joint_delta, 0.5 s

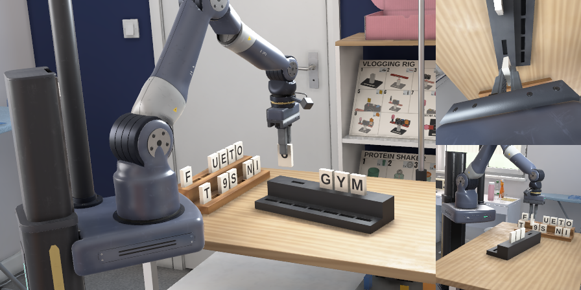R joints -25 43 79 1 58 75, 507 211 960, 0 1 -100, -77 -64 0, 11. Torso joints 544. Base. Camera -296 -1511 1472, 32 91 -25, 93 -35 -7

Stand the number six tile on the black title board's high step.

R536541484499471581489 B500500500
